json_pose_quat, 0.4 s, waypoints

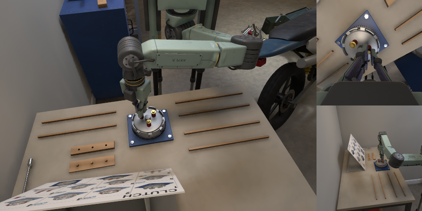R 624 -145 103, 0 0 -100, -42 -91 0, 6. Base. Camera 1059 -29 661, -63 -7 -77, -7 100 -4
{"arm": {"position": [0.624, -0.145, 0.103], "rotation": [0.000, -0.977, 0.215, -0.001], "gripper": 0.006}, "base": [0.000, 0.000, 0.000]}

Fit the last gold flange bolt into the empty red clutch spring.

{"arm": {"position": [0.624, -0.144, 0.102], "rotation": [0.000, -0.951, 0.309, -0.001], "gripper": 0.017}}
